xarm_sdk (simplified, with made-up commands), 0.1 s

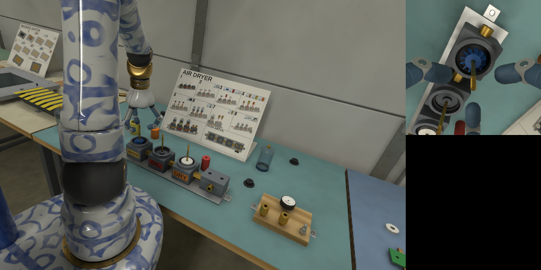R 376 181 125, 0 1 -100, 100 0 0, 48, tips 0 -32 133, 28 16 133, -28 16 133. Base. Camera -152 -301 510, 80 36 -48, 47 -87 13
arm.set_servo_cartesian([375.8, 180.8, 125.1, 179.9, -0.3, 90.0])
arm.set_gripper_position(289)
arm.move_thumb(0.0, -32.4, 132.9)
arm.move_index(27.9, 16.2, 132.8)
arm.move_middle(-27.9, 15.7, 132.7)
base.move(0.0, 0.0, 0.0)

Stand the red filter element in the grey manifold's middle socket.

arm.set_servo_cartesian([375.8, 180.9, 136.9, 180.1, -0.2, 90.0])
arm.set_gripper_position(288)
arm.move_index(27.2, 15.6, 132.5)
arm.move_middle(-28.1, 15.9, 132.8)
base.move(0.0, -0.2, 0.0)
